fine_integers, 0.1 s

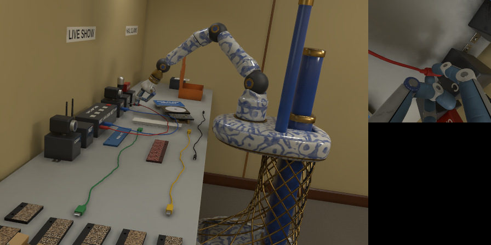R 640 -199 46, 45 -4 -89, 89 -4 45, 21, tips 0 28 102, 11 6 146, -12 7 147. Base. Camera 254 1697 508, 7 -96 -27, -99 -10 12
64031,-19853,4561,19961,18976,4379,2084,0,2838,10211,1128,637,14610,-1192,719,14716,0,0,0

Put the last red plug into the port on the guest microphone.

64701,-19735,4535,19947,18983,4390,609,0,2827,10195,98,513,14179,-109,467,14252,-2,-3,-2
